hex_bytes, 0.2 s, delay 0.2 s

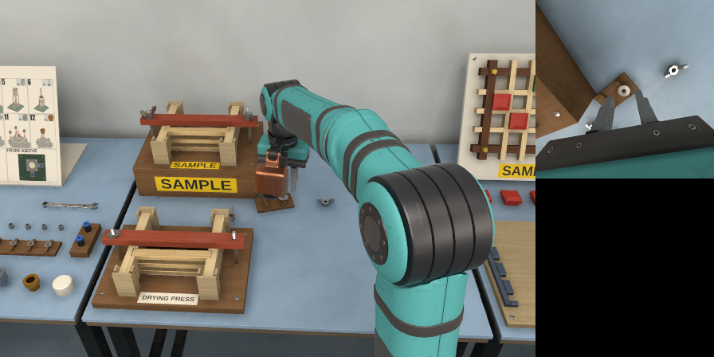R 22 743 903, 0 100 0, 97 0 -26, 36. Camera 802, -1 63 78, 100 2 0

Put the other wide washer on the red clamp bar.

7F47F484B800800800ACE
